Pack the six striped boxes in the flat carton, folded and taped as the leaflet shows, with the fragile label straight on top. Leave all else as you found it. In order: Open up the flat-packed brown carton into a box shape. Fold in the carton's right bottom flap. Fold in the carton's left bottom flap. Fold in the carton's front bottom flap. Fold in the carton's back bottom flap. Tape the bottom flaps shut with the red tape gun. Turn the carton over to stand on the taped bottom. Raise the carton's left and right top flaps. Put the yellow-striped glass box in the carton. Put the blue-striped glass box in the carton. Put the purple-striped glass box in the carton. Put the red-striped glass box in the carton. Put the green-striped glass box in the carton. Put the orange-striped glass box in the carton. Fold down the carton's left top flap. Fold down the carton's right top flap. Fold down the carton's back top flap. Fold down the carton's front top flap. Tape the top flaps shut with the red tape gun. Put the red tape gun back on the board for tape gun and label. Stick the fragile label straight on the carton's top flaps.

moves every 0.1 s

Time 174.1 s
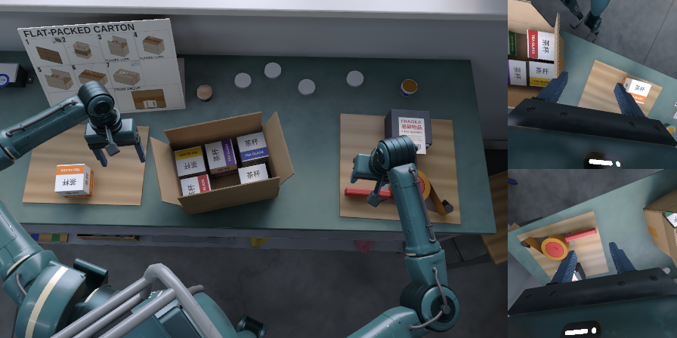C572 R575751323500600500401500512061e588709249 L420754339504595468401500488086e360697309

L451521499
L452524500499501500500
L452526500499502500500
L452526500
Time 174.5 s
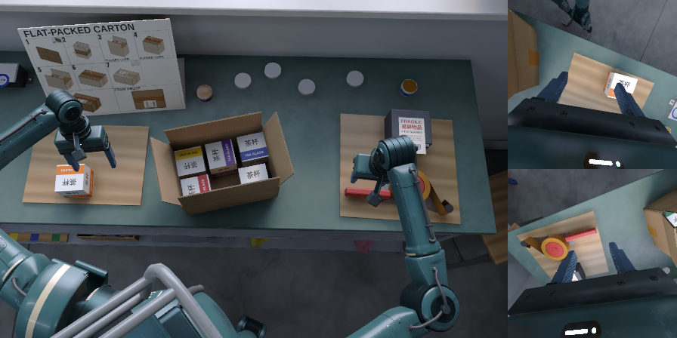C572 R575751323500600500401500512061e588709249 L399764339504594467400501491086e352700299

L452526500
L455525500500501500500
L458523500499502500500
L468517501
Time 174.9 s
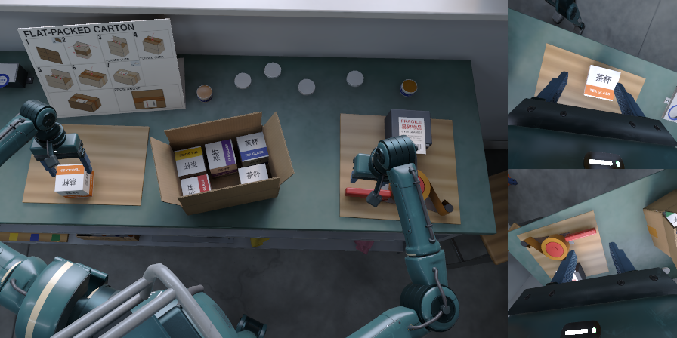C572 R575751323500600500401500512061e588709249 L380775339503594466400501493086e347702293

L479511500
L490505500
hold
hold
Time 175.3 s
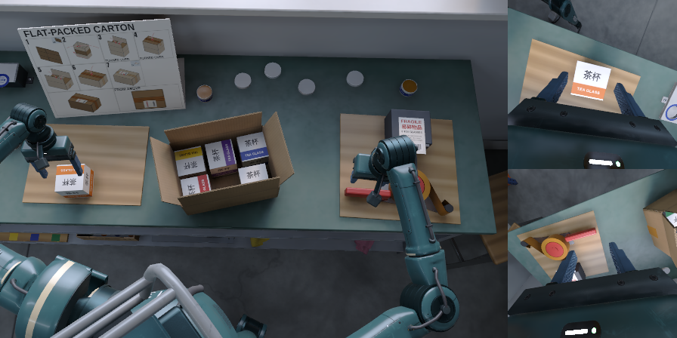C572 R575751323500600500401500512061e588709249 L374778339503594466400500493086e347702291

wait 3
L501500500
hold
L501500500
hold
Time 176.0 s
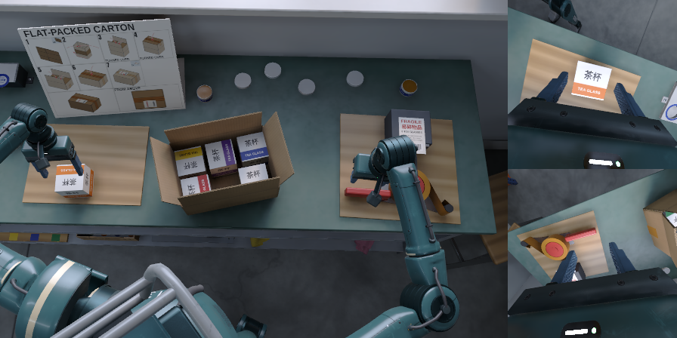C572 R575751323500600500401500512061e588709249 L374778339502594466400500493086e347702292

hold
L500503501500500500514
L499507502
L499513503500501500500
L498518504
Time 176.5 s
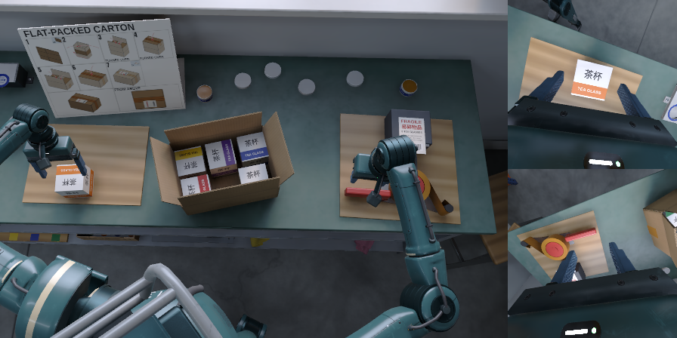C572 R575751323500600500401500512061e588709250 L374781340502594466400500494100e348703293

L498521504
L499521503
L499519501e505501509
L499516500
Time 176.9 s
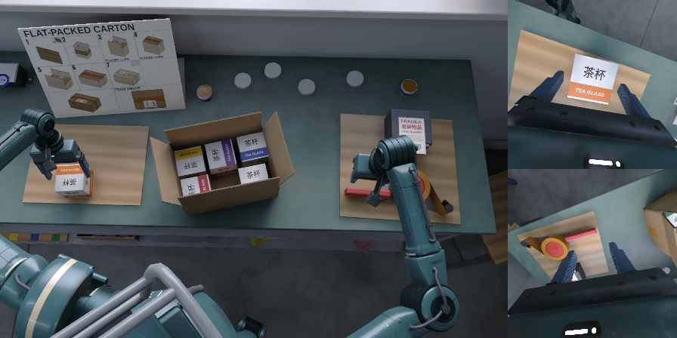C572 R575751323500600500401500512061e588709249 L374790341502594465400500494100e350704297

L500511501
L500508500
L500504500
hold
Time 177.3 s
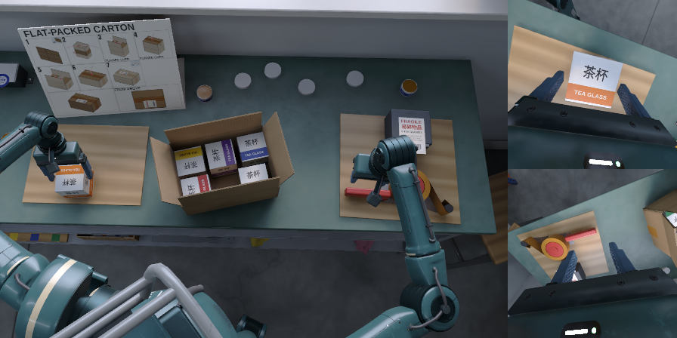C572 R575751323500600500401500512061e588709249 L374793341502594466400500494100e351705298

hold
L500500500500501500497
hold
L500500500500500500497
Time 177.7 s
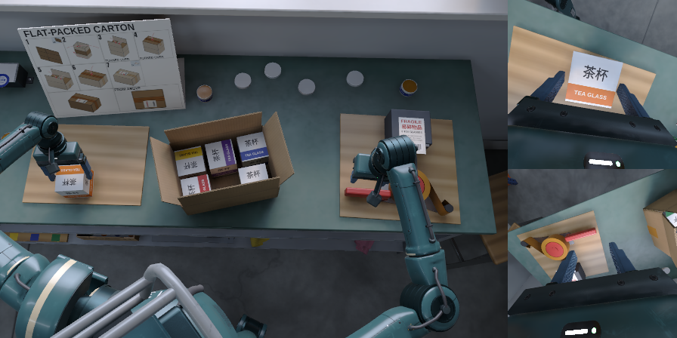C572 R575751323500600500401500512061e588709249 L374793341502594466400500495094e351705298

hold
L500500500500500500497
hold
L500500500500500500497
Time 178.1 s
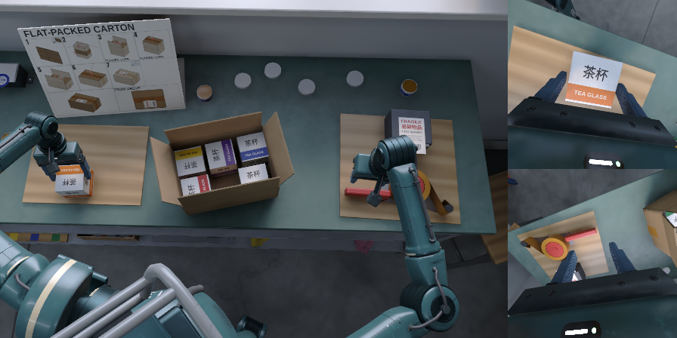C572 R575751323500600500401500512061e588709249 L374793341502594466400500495088e351705298

hold
L500500500500500500497
hold
L500500500500500500497
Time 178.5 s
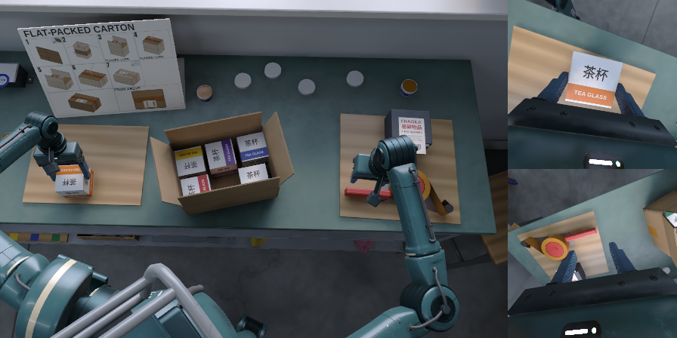C572 R575751323500600500401500512061e588709249 L374793341502594466400500495082e351705298

hold
L500500500500500500497
hold
L500498500500500500497
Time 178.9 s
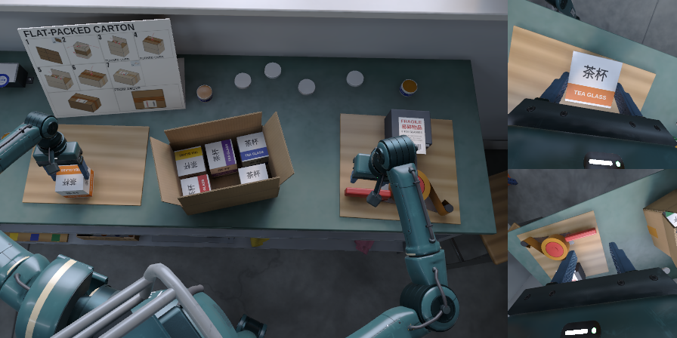C572 R575751323500600500401500512061e588709250 L374793341502594466400500495079e351705298

L500492500
L500482500500500500497
L501468500
L502456501
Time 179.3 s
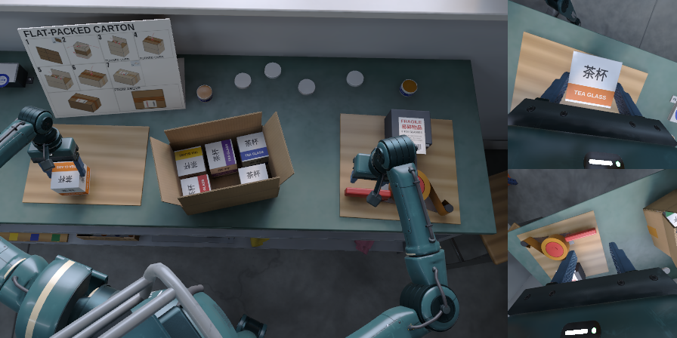C572 R575751323500600500401500512061e588709250 L374783341502594466400500495079e349703295

L507451500
L515453500500499500500
L527458500
L536464500500498500500
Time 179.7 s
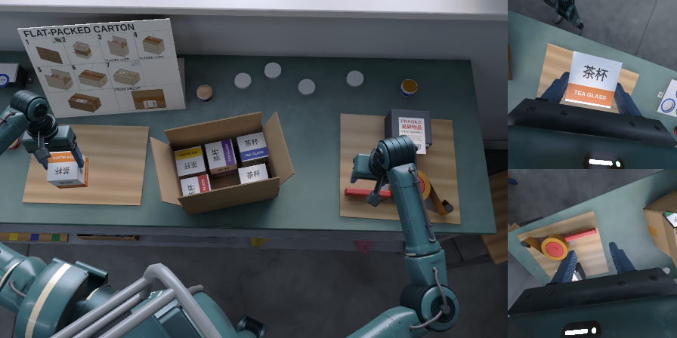C572 R575751323500600500401500512061e588709250 L382764341502594466400500494079e347701293

L542467499
L545467499499498500500
L546468499499498500500e515490520
L546469500500498500500e517488521
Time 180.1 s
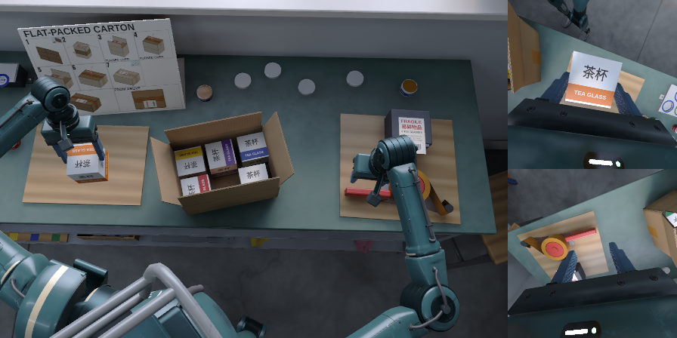C572 R575751323500600500401500512061e588709249 L401750341503594466400500491079e352698299

L546469500500498500500e519488522
L546470500500498500500e521488522
L548474499500498500500
L549482499500498500500
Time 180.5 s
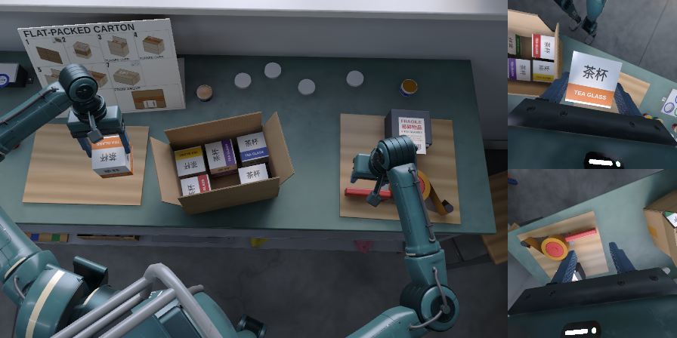C572 R575751323500600500401500512061e588709250 L419740340504594466401500488079e361693309

L552490499500498500500
L554496500500498500500
L555499500500498499500
L556500499501498499500
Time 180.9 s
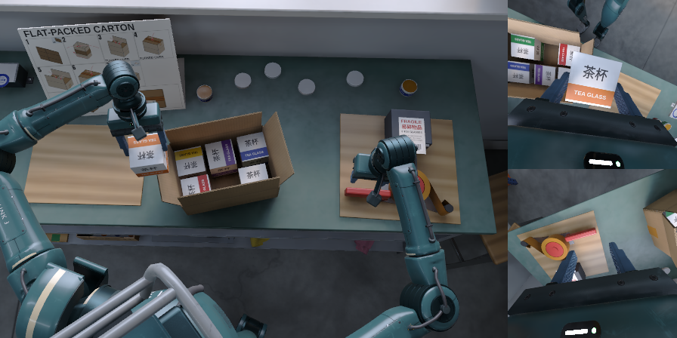C572 R575751323500600500401500512061e588709250 L442737340505594466401500485079e375690319

L555500498501497500500e541493519
L555499499e544493517
L555499500500498500500e545495514
L554501499500498500500e545498511
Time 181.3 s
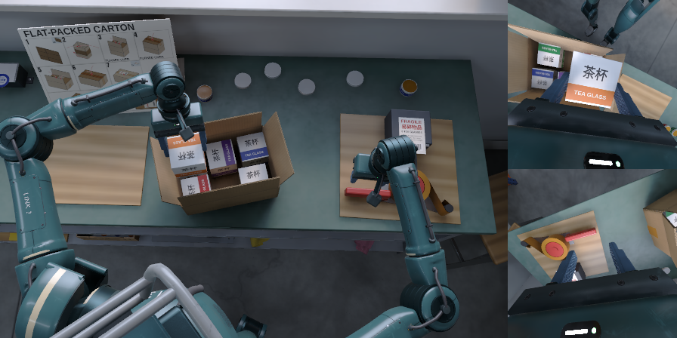C572 R575751323500600500401500512061e588709249 L468737340506594466402499482079e394688327

L550505499500498499500e543499508
L544512499500498499500
L529523500
L516532500501499500500
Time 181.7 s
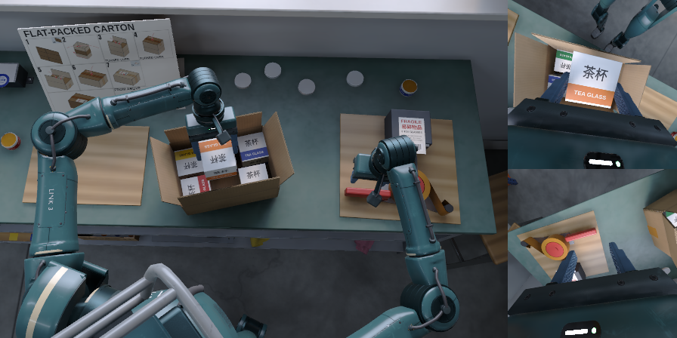C572 R575751323500600500401500512061e588709249 L485744339507594466402500479079e410690330

L506530500
L501521500
L499511500
hold
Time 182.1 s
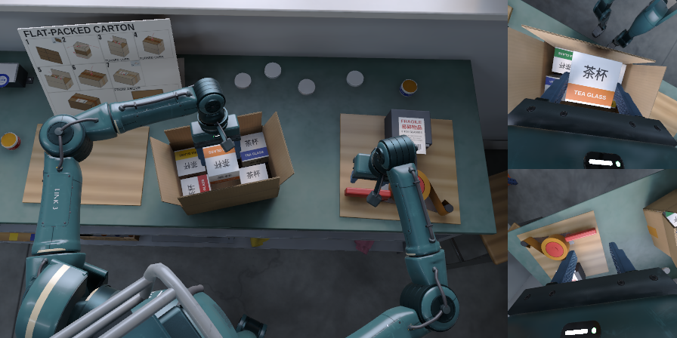C572 R575751323500600500401500512061e588709250 L486752339507594467402500479079e412695331

hold
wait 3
L499499501
hold
hold
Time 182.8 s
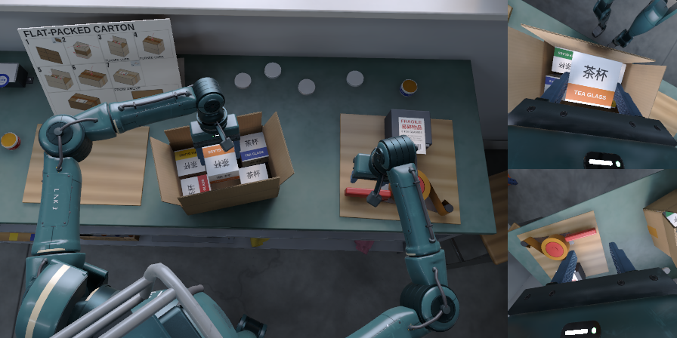C572 R575751323500600500401500512061e588709249 L485752339507594467402500479079e411695330

hold
L501506497
L502515494
L502528491
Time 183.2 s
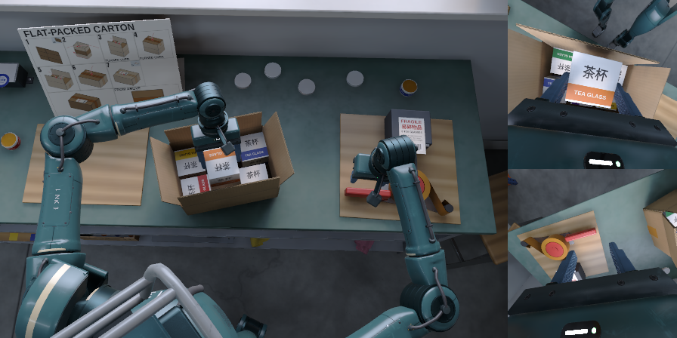C572 R575751323500600500401500512061e588709249 L486756338507594467402500479079e412696331

L503537490e501514500
L502540491
L502538494
L501536496
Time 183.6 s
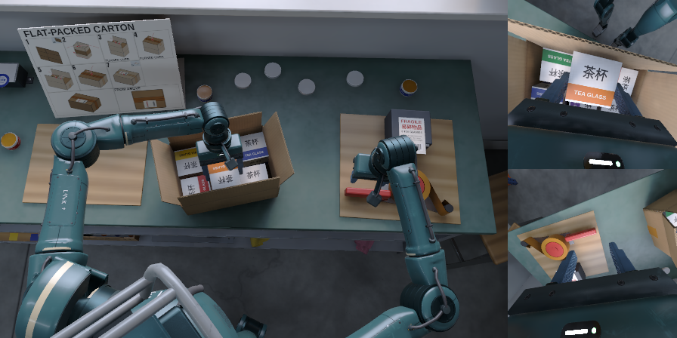C572 R575751323500600500401500512061e588709249 L487773335507594467402500479079e413703331

L501533499
L502528500
L506523501
L510515502501500500500
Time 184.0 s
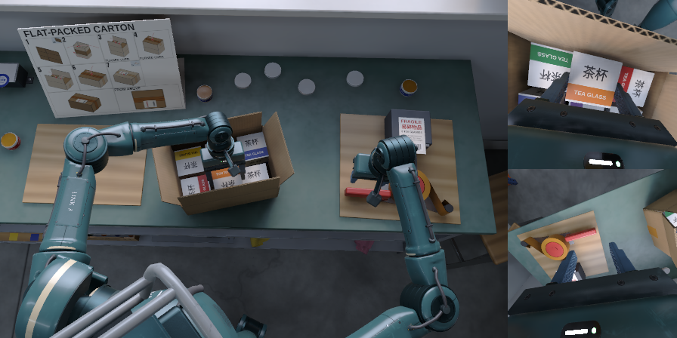C572 R575751323500600500401500512061e588709249 L489785335507594467402500479079e416711330

L514508503e514502498
L512502503e513499499
L509500502
L502499501
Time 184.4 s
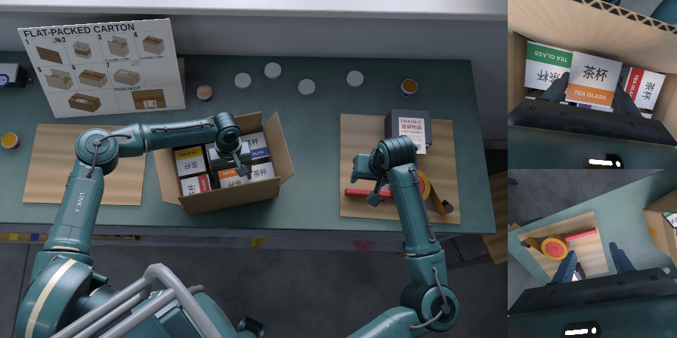C572 R575751323500600500401500512061e588709249 L492786336507594468402500479079e421712330

L498499500500500499500
L493499498
L491499498
L492499498
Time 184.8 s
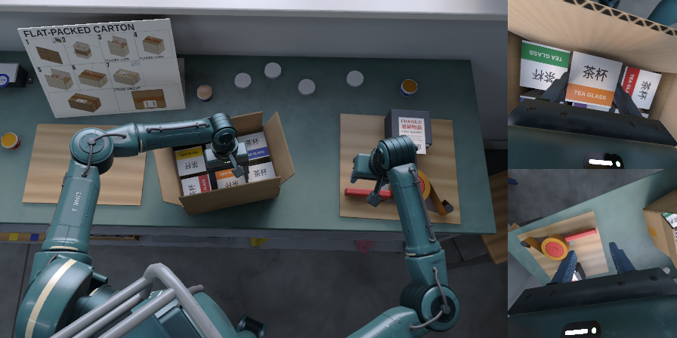C572 R575751323500600500401500512061e588709249 L490786335507594468402500479079e419711330

L494500499
L497502499
L498504500
L499508500
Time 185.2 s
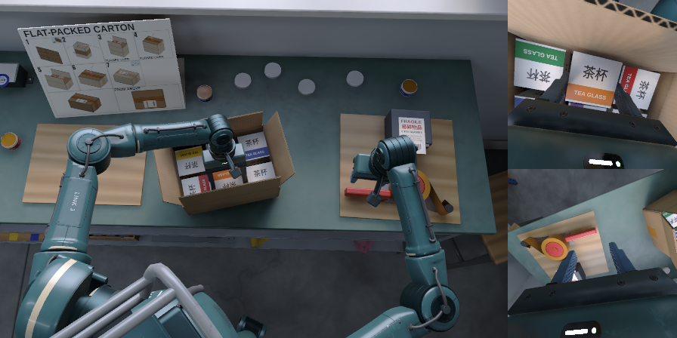C572 R575751323500600500401500512061e588709249 L489788335507594468402500479079e417712330

L499512500
L500513500
L500512500
L500509500
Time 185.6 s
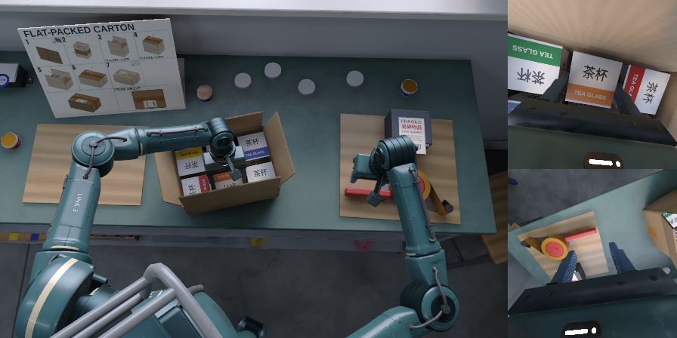C572 R575751323500600500401500512061e588709249 L489793335507594468402500479079e418715329

L500506499
L500503500
L500501500
hold
hold
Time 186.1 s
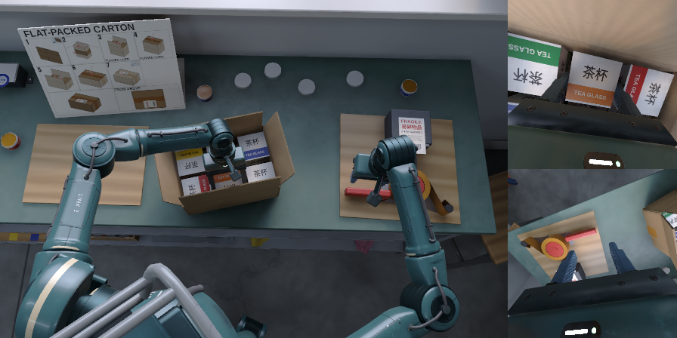C572 R575751323500600500401500512061e588709249 L488794335508594467402501479079e418716329

L500501499500500500507
hold
hold
hold
L500497501
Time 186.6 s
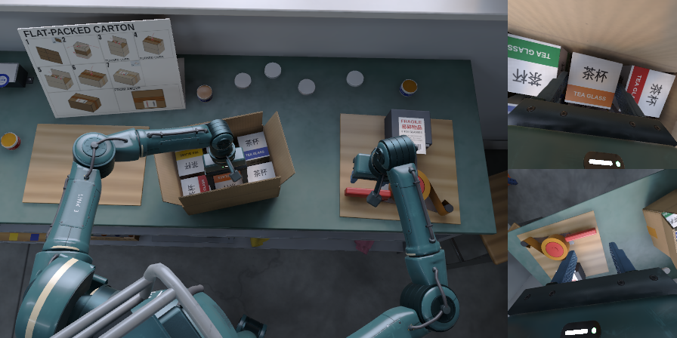C572 R575751323500600500401500512061e588709249 L489794335508594467402501479086e418716329

L500492501
L500482501
L499470502e496481504
L499459503
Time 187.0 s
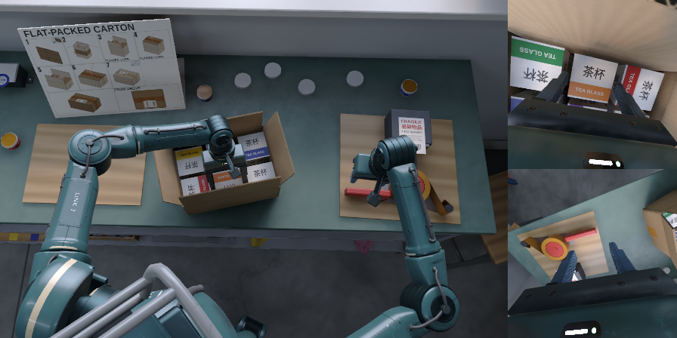C572 R575751323500600500401500512061e588709249 L488789335508594468402501479086e417711330

L499450505
L499448506
L499448506
L499457505e498477500
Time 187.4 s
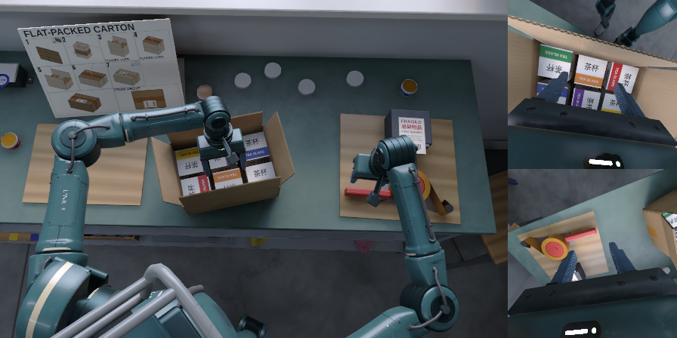C572 R575751323500600500401500512061e588709250 L488765337508594468402501479086e413701331

L500469504
L500482502
L500493501
hold
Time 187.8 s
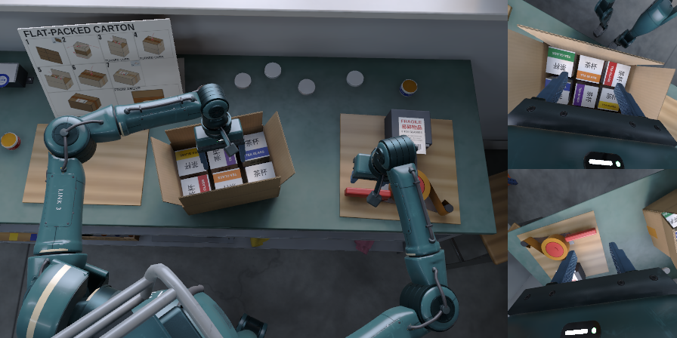C572 R575751323500600500401500512061e588710250 L488756338508594468402501479086e413696331

hold
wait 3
L500501500
hold
hold
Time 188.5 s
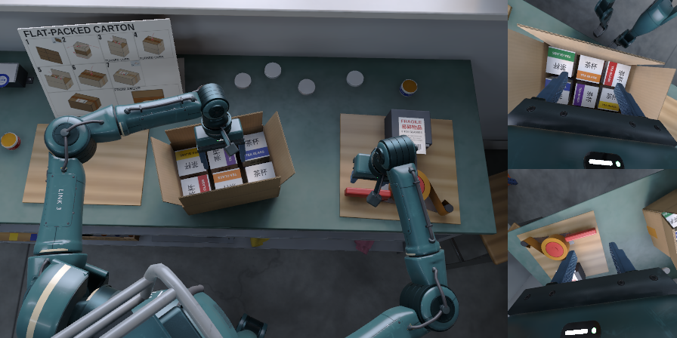C572 R575751323500600500401500512061e588710250 L488756338508594467402501479086e413696331

hold
B500501504
B499502517
L500500500 B499505534
B498507549
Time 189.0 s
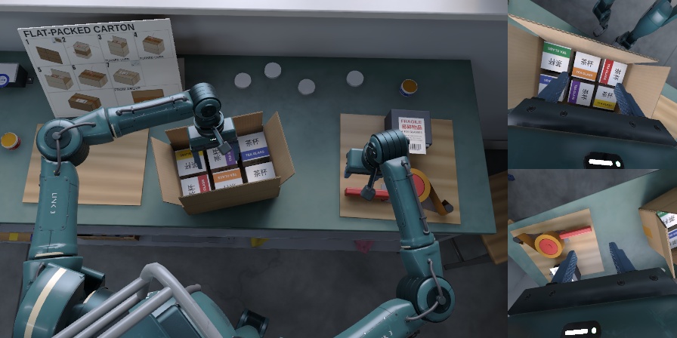C572 R572751326500600500400500509061e586710256 L484756339508594468403500476086e407696328

B498508559
B497509566
B497509566
B497508562
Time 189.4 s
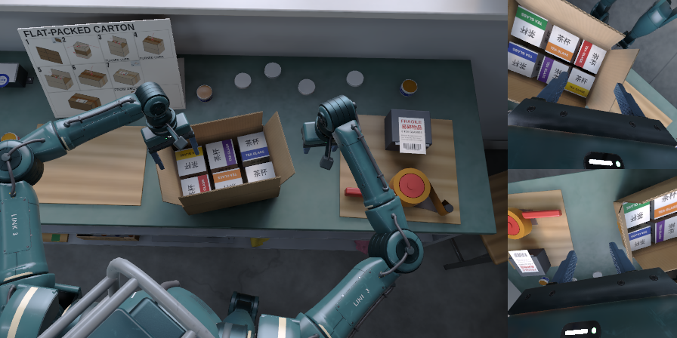C572 R544751346500600500401500488061e573710278 L455756341515594470410501457086e384696316

B498507552
B499505537
B500503518
hold
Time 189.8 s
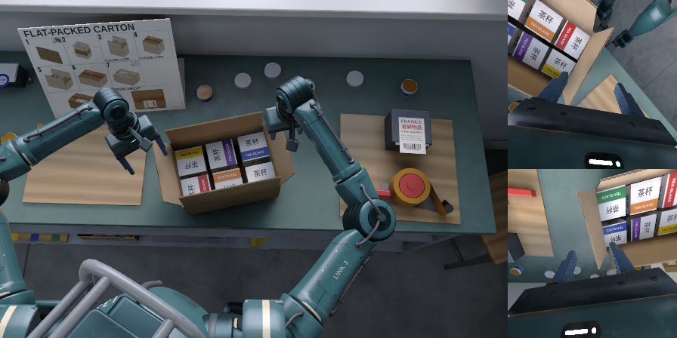C572 R526751355500600500403500477061e564710291 L438756339519594472416501446086e371696306

hold
hold
hold
R500500500500500500460 L500500500500500500524
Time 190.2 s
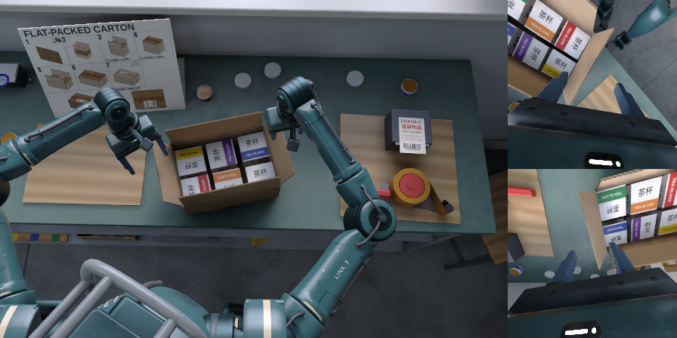C572 R526751355500600500403500477061e564710291 L439756339518594472415501447086e372696307

R501500500501498501460 L501500500501501500500
R501500500502494502460 L501500501502501501500
R501501500504490503460 L502500502503502502500
R502502500505487504461 L502500503505503502500
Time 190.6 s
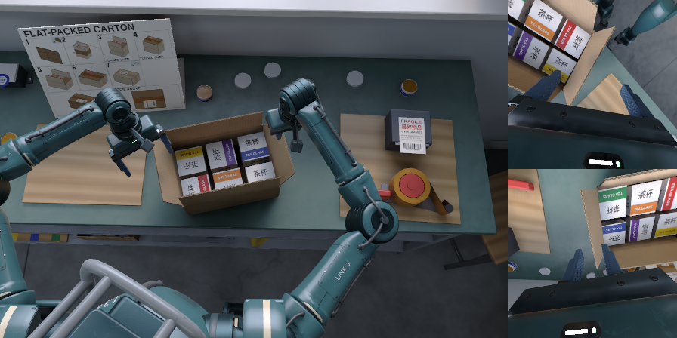C572 R526751355497600503405498469030e565710289 L439757340517595474415501448110e372696307

R503502500506484505500 L503499503506504502500
R503501500506483505500 L503499503506504502500
R502501500506483505500 L503500502506504502500
R502501500506483506500 L503500503506503503500
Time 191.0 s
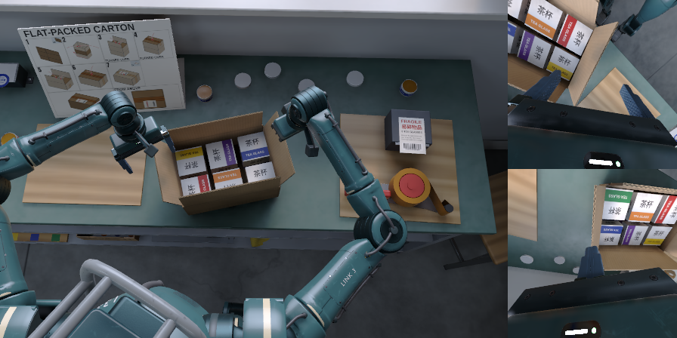C572 R528752355488599510416495447000e570712285 L440756341512598482412503453110e373694307

R502501499507483506500 L503500503506503503500
R503501499507484505500 L504499503506504502500
R502501499506483505500 L503499503506504502500
R502501499506483506500 L503500503506504503500
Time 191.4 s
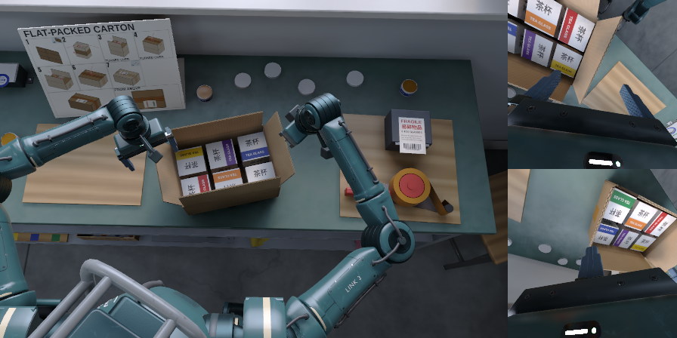C572 R528753355476596514432494427000e573714280 L442756342508599490409503458110e375692307

R502501499506483506500 L503500504506504503500
R503501499506483505500 L504499503506504502500
R502501499507483505500 L504499503506504502500
R502501499507483506500 L503500504506504503500
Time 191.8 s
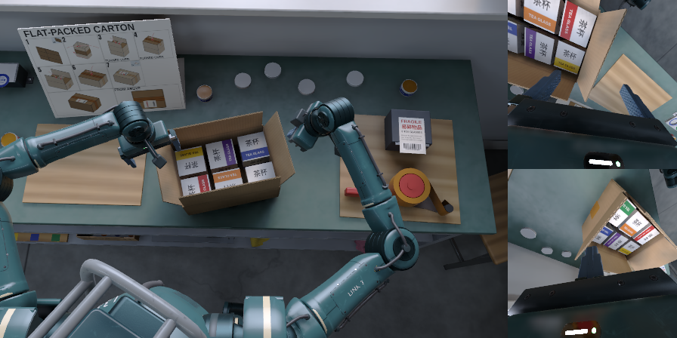C572 R529753354464592515453496412000e576715277 L443756344504600499407503464110e376691308

R502501498506483506500 L503499503506504503500
R502501498506483505500e503500495 L503499503506503502500
R502500498507483505500 L503499503506503502500
R503500498506483505500 L504499503506504502500
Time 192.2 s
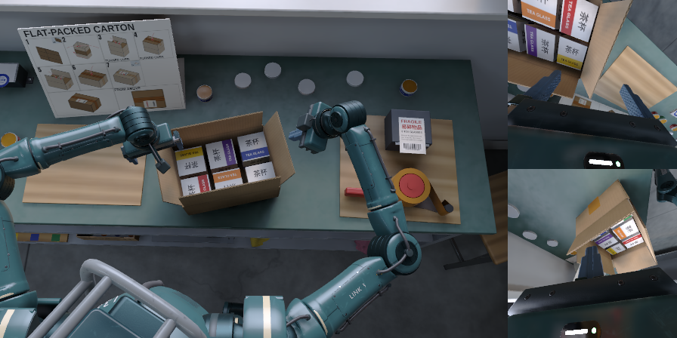C572 R530753354454588513474501403000e577716275 L445756345501600507405503468110e378689308

R503501498506483505500 L504499503506504503500
R502502498506483505500 L504499504506504503500
R502501497506483505500 L503499504506504502500e505493500
R502501497506484506500 L503500503506504502500
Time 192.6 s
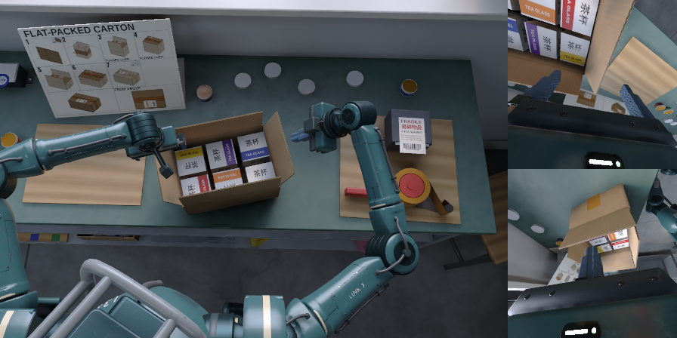C572 R531754352443582506502509400000e576718275 L446755347497599517403501475110e380687308

R502507498506485505500 L504505502505503502500
R502516498505487504500 L504511502504503502500
R501527499503492502500 L503521502503502501500
R499535499501496501500 L504528502
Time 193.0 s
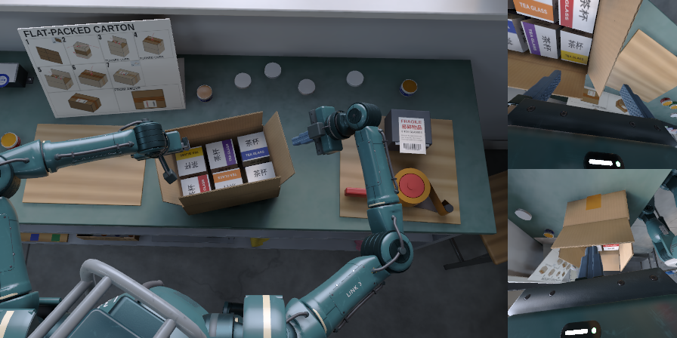C572 R532758352437578501518516403000e574722276 L448758347495597523402500479110e382688309

R494531499 L509524502
R490521498 L516513504
R484508497 L523500505
R480499496 L528493506e529497503
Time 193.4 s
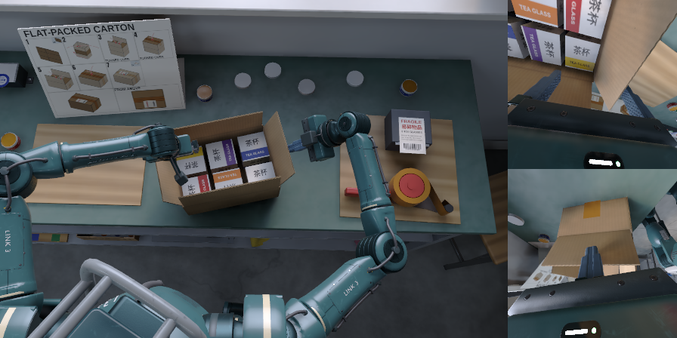C572 R528769351437578500521517404000e573726276 L454766349495597523402500479110e389693311

R477498495 L531495506
R476502495e500500499 L532501506
R474508495 L532508506
R473513495 L530513506501500500500
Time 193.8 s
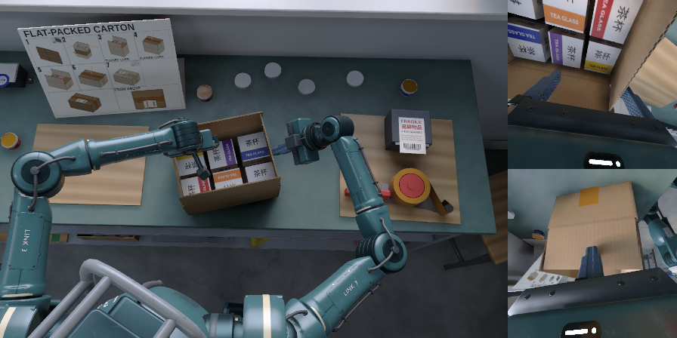C572 R519770349437578501520517404000e573726275 L466766351495597523402500479110e403694311

R474518494 L526515505
R477521495 L522515505
R482526495 L519515504
R487528496 L517515503
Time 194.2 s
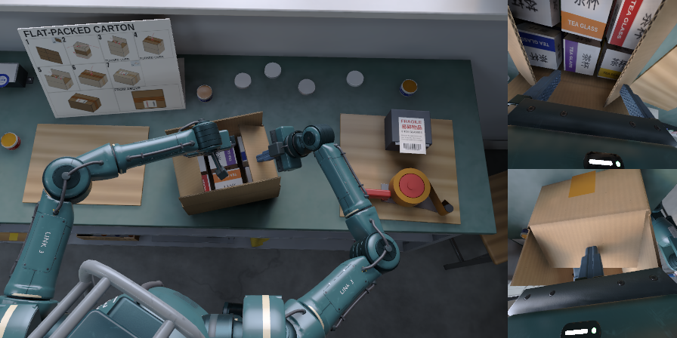C572 R508777346437578501520517404000e570731276 L476771354494597523402499479110e414700310

R492525498 L515518503
R496519499 L513521503
R498511499 L511523502
R499506499 L508522502
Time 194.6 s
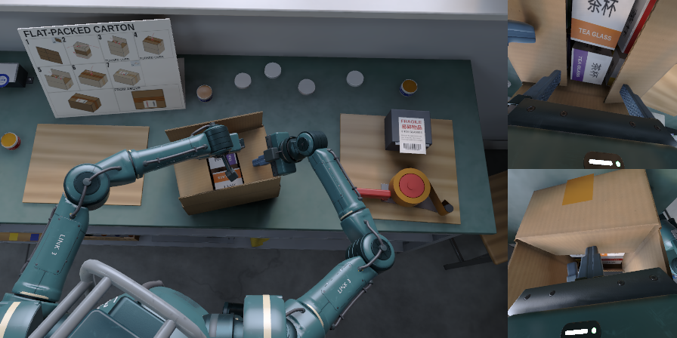C572 R506785346437578501520517404000e569734276 L482780355494597523402499479110e421706308

L505517501
L502511501
L501506501
hold
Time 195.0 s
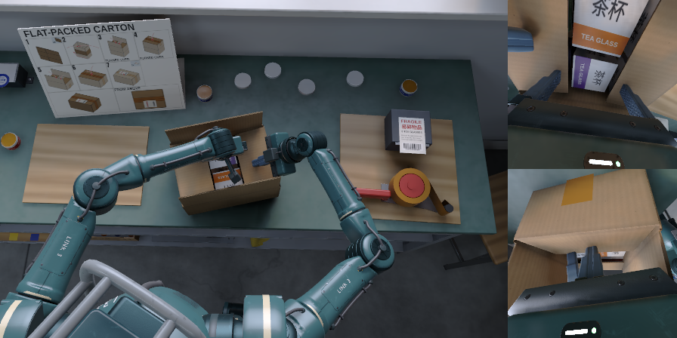C572 R505785345437578501520517404000e569734276 L483785355494597523402499479110e424710307

hold
hold
R503494499498500500500
R506485498496500500500
